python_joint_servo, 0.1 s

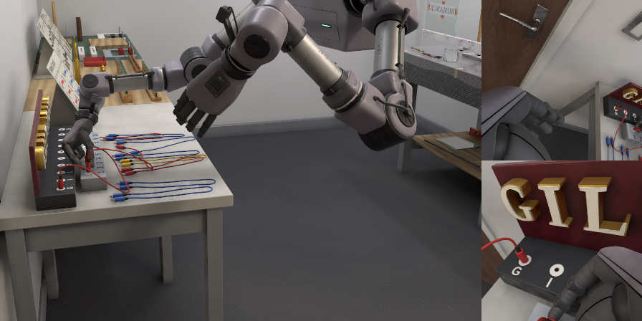R joints 37 19 48 55 -70 -1, 612 -314 63, -20 66 -72, 96 -1 -27, 0, tips 10 35 124, 21 56 126, 5 45 63, -12 43 56, -28 39 51. L joints 29 38 112 84 -100 69, 498 250 369, -33 -83 -46, -84 3 55, 96, tips 15 12 123, 26 -105 124, 5 -106 125, -16 -106 122, -40 -102 103. Torso joints 586. Base. Camera 961 1306 648, -43 -84 -34, -89 46 0
right.servo_j([0.650, 0.326, 0.843, 0.952, -1.229, -0.010])
right.gripper.move(0.000)
right.move_thumb(0.010, 0.035, 0.124)
right.move_index(0.021, 0.056, 0.126)
right.move_middle(0.005, 0.045, 0.063)
right.move_ring(-0.012, 0.043, 0.056)
right.move_little(-0.028, 0.039, 0.051)
left.servo_j([0.511, 0.658, 1.947, 1.466, -1.751, 1.201])
left.gripper.move(0.096)
left.move_thumb(0.015, 0.012, 0.123)
left.move_index(0.026, -0.105, 0.124)
left.move_middle(0.005, -0.106, 0.125)
left.move_ring(-0.016, -0.106, 0.122)
left.move_little(-0.040, -0.102, 0.103)
torso.move(0.586)
base.move(0.000, 0.000, 0.000)

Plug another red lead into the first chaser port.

right.servo_j([0.644, 0.329, 0.869, 0.947, -1.242, 0.010])
right.gripper.move(0.001)
right.move_thumb(0.010, 0.034, 0.124)
right.move_index(0.021, 0.057, 0.126)
right.move_middle(0.005, 0.045, 0.064)
left.servo_j([0.511, 0.658, 1.946, 1.466, -1.751, 1.201])
